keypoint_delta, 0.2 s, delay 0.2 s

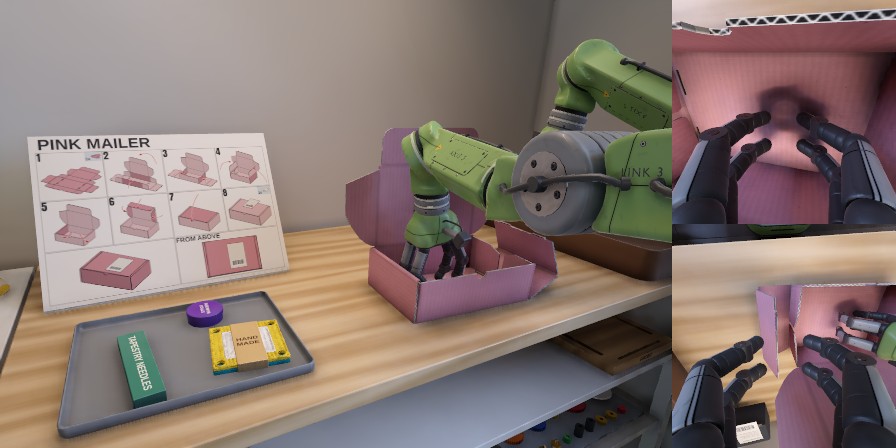R 374 196 778, -20 98 7, -90 -16 -41, 43, tips 18 -30 147, 18 29 146, -18 29 147, -18 -29 147. L 193 331 724, 15 98 13, -91 19 -37, 28, tips 18 21 145, 18 -23 146, -18 -22 147, -18 23 147. Base. Camera 353, 1 29 96, 100 -3 0

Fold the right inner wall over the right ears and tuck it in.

R585539556403488465419434460t500500500i500500500m500500500r500500500 L500517497487504496519495509t498517505i500500500m500500500r500500500 B500500500
